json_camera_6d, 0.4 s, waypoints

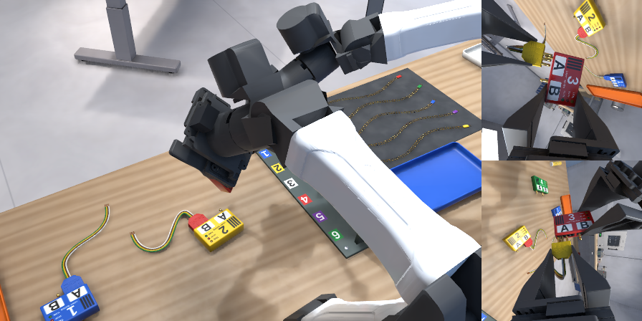R 17 -30 817, -78 63 0, -38 -48 -79, 34. L -36 -1 759, -54 12 83, -35 87 -35, 50. Camera 757, -1 -72 -70
{"right": {"position": [0.017, -0.030, 0.817], "rotation": [0.496, 0.611, -0.617, -0.385, -0.482, -0.787], "gripper": 0.034}, "left": {"position": [-0.036, -0.001, 0.759], "rotation": [0.765, 0.477, 0.432, -0.345, 0.871, -0.349], "gripper": 0.050}}

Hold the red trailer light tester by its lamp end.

{"right": {"position": [0.012, -0.035, 0.813], "rotation": [0.493, 0.627, -0.603, -0.353, -0.490, -0.798], "gripper": 0.024}, "left": {"position": [-0.038, -0.002, 0.759], "rotation": [0.758, 0.477, 0.444, -0.342, 0.871, -0.352], "gripper": 0.040}}
